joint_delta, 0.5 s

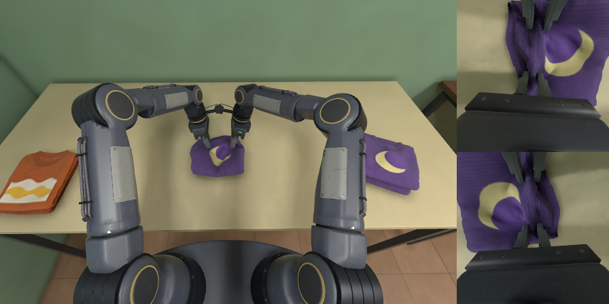R joints 1 67 31 64 -36 69 -55, 563 -19 23, -15 21 -97, 99 0 -15, 18. L joints -3 59 9 68 -16 63 -71, 563 83 20, -15 -21 -97, -99 0 15, 18. Torso joints 477. Base. Head 0 54. Camera 46 0 680, 58 0 -81, 0 -100 0

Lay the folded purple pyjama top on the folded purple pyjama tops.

R503503501501506508499488 L503499501507503504500488 B500500500
